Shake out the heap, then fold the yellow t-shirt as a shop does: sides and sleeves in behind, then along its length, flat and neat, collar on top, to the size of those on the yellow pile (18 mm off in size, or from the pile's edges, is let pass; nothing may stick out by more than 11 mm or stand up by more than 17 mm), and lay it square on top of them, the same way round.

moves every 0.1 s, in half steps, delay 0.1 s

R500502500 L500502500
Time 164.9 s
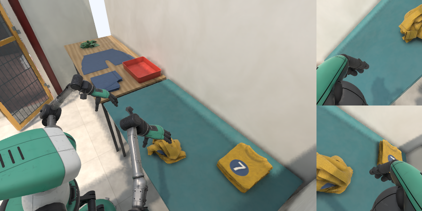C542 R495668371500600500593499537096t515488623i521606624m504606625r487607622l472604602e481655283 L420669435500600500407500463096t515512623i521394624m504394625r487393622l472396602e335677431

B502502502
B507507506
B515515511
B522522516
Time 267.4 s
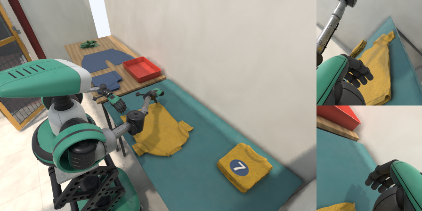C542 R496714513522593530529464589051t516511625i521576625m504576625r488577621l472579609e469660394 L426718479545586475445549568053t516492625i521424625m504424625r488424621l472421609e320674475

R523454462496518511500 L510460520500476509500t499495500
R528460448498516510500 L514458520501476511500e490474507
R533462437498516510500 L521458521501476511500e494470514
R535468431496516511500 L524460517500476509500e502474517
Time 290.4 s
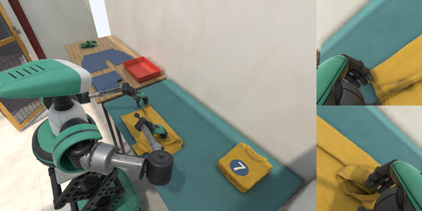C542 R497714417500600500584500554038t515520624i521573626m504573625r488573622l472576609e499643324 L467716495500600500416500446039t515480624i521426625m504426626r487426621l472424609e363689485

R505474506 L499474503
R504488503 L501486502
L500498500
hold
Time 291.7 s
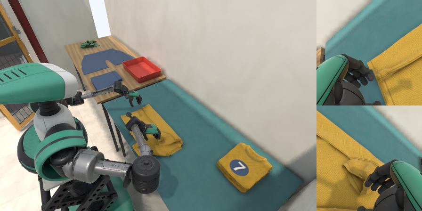C542 R483709408500600500584500554038t515520624i521573626m504573625r488573622l472576609e485642314 L453711486500600500416500446039t515480624i521426625m504426626r487426621l472424609e349688476

B444500500
B451500500
B462500500
R504504503 B475500500
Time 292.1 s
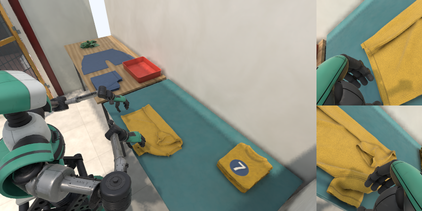C542 R460709394501600500584500554038t515520624i521573626m504573625r488573622l472576609e461642299 L429710471500600500416500446039t515480624i521426625m504426626r487426621l472424609e325688461

B489500500
hold
hold
hold
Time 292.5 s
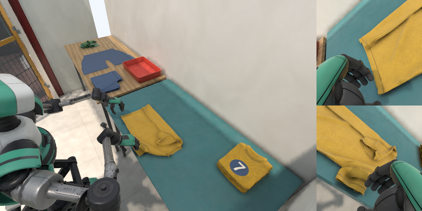C542 R456709391500600500584500554038t515520624i521573626m504573625r488573622l472576609e458642298 L426711469500600500416500446039t515480624i521426625m504426626r487426621l472424609e323688460

hold
hold
hold
hold
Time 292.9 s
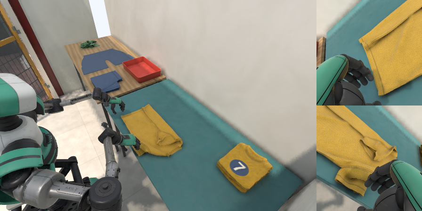C542 R456709392500600500584500554038t515520624i521573626m504573625r488573622l472576609e459641298 L426711469500600500416500446039t515480624i521426625m504426626r487426621l472424609e323688460

hold
hold
hold
R496502497 L496502497 B501500500
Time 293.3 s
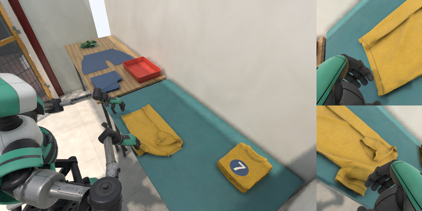C542 R457709392500600500584500554038t515520624i521573626m504573625r488573622l472576609e459642298 L426711469500600500416500446039t515480624i521426625m504426626r487426621l472424609e323688460

R494502496 L494502496 B503500500
R490502494 L491502496 B505500500
R489502492 L489502492 B508500500
R486502489 L484502490 B510500500
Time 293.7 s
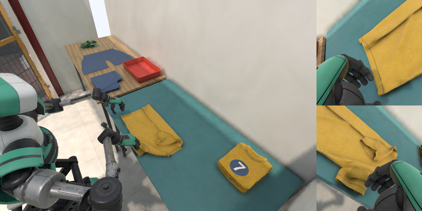C542 R456709391500600500584500554038t515520624i521573626m504573625r488573622l472576609e460642298 L426711469500600500416500446039t515480624i521426625m504426626r487426621l472424609e323688461

R480504487 L480502487 B511500500
R478504487 L479504484 B512500500
R474502484 L476502483 B514500500
R474502484 L476502483 B515500501
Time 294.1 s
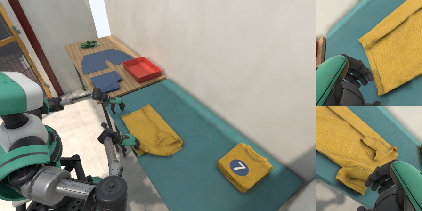C542 R456709391500600500584500554038t515520624i521573626m504573625r488573622l472576609e463642299 L426711469500600500416500446039t515480624i521426625m504426626r487426621l472424609e323688463

R474502484 L476502483 B516500501
R473502482 L473502482 B516500500
R473502482 L473502482 B515500500
R476502483 L473502482 B515500500
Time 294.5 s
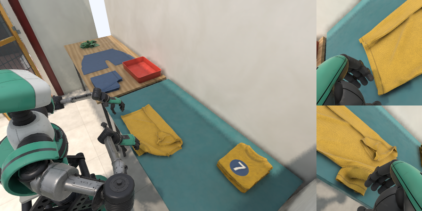C542 R456709391500600500584500554038t515520624i521573626m504573625r488573622l472576609e470643301 L426711469500600500416500446039t515480624i521426625m504426626r487426621l472424609e322686467

R476502483 L476502483 B514500500
R478502487 L479502486 B513500500
R480502487 L482502487 B511500500
R483502488 L483502488 B510500500
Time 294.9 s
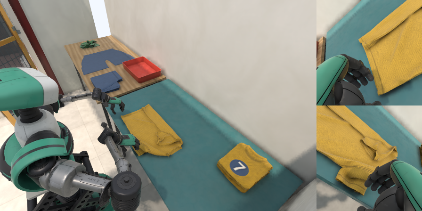C542 R456709391500600500584500554038t515520624i521573626m504573625r488573622l472576609e473643303 L426711469500600500416500446039t515480624i521426625m504426626r487426621l472424609e322685469

R487502491 L487500491 B507500500
R490502494 L490500494 B505500500
L494502496 B503500500
hold
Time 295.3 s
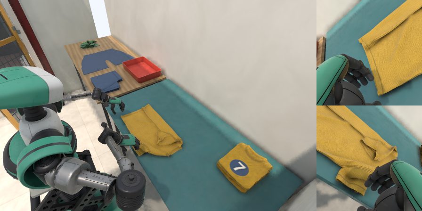C542 R456709391500600500584500554038t515520624i521573626m504573625r488573622l472576609e476644304 L426711469500600500416500446039t515480624i521426625m504426626r487426621l472424609e323684470

hold
hold
R504510507501500497500 L504510500501500497500
R507520514503500496500 L509520500503500496500
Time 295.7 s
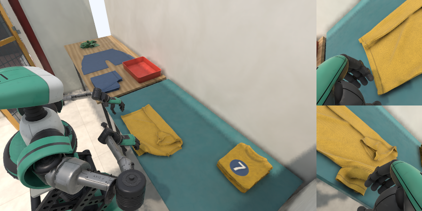C542 R456709392501600500584500554038t515520624i521573626m504573625r488573622l472576609e476644305 L426711469500600500416500446039t515480624i521426625m504426626r487426621l472424609e323684471

R510532520504500496500 L513530503504500494500
R512540523505500493500 L513538503505502493500
R512546519504500494500 L510544502504502494500
R509546513503500496500 L504544500503500496500
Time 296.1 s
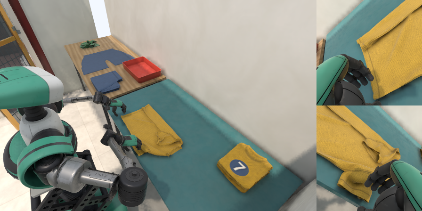C542 R459717397505600503584494554038t515520624i521573626m504573625r488573622l472576609e477648310 L429719470505600503416506446039t515480624i521426625m504426626r487426621l472424609e321687468

R505540506 L503536501
R504530503502500499500 L500528500
R503518501
hold
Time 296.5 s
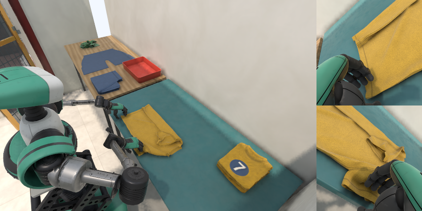C542 R460724398506600504584493554038t515520624i521573626m504573625r488573622l472576609e477651311 L429724470505600504416506446039t515480624i521426625m504426626r487426621l472424609e321688466

L500502500
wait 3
R499502498
R501502497 L502500499
hold
hold
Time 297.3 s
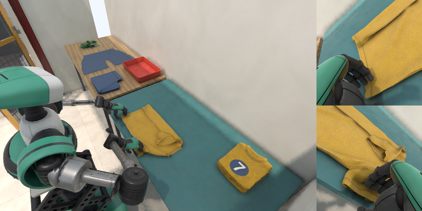C542 R460724397506600504584493554038t515520624i521573626m504573625r488573622l472576609e477651311 L429724470505600504416507446039t515480624i521426625m504426626r487426621l472424609e321688466

hold
R500504500 L500506500
R500510500 L500510500
R500514500 L500514500
R500514500 L500516500
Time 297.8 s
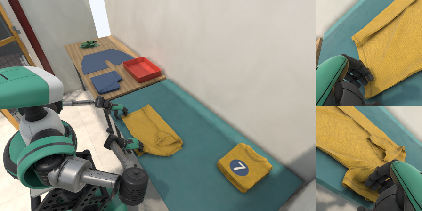C542 R460725397506600504584493554038t515520624i521573626m504573625r488573622l472576609e477652311 L429725470506600504416507446039t515480624i521426625m504426626r487426621l472424609e321689466

R501512502 L500516500
R501510502 L500512500
R500508500 L500508500
R499508498 L500508500
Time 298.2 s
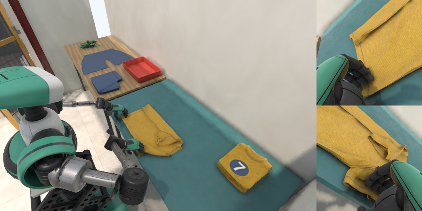C542 R461727398506600504584493554038t515520624i521573626m504573625r488573622l472576609e477653312 L430728470505600504416507446039t515480624i521426625m504426626r487426621l472424609e321689465

R500508500
R500508500 Lt500499500
R500508500i500501499
hold
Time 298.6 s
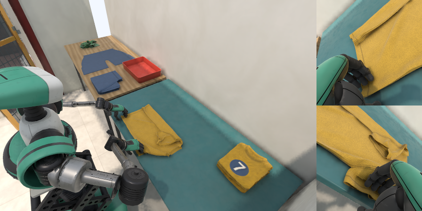C542 R460728397506600504584493554038t515520624i521573626m504573625r488573622l472576609e477653312 L430728470505600504416506446038t515480624i521426625m504426626r487426621l472424609e321689465

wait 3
R500508500m500500501
hold
L500506500
Rr500497500l500497500 L501506502m500501499r500504500l500504500
R500506500t500508499i500497500m500498500r500495500l500495500 Lt501492499i500503500m500503499r500506500l500506500
Rt500501500i500499500r500498500l500498500 L504508503t501482497i500508499m500505499
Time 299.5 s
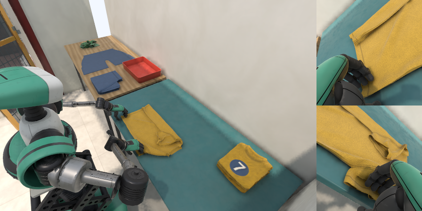C542 R461728398506600504584492554038t515520624i521573625m504573625r488573622l472575609e477653312 L429728470505600504416506446038t515480624i521426625m504427626r487427621l472425609e321689465

R501506502t500503500i500497500m500496500r500499500l500498500 L504506504t503471492i499514497m500508498
Rt500502501i500497501m500495501r500498500l500497500 L504504504t502475492i499514497m500508498r500503500l500503500
R500506500m500496500l500497500 L504502503501500497500t502483493i500511497m500508498r500505500l500505500
Rt500503500i500496500m500495500r500496500l500496500 L504504503t501489496i500509498m500508499r500506500l500506500
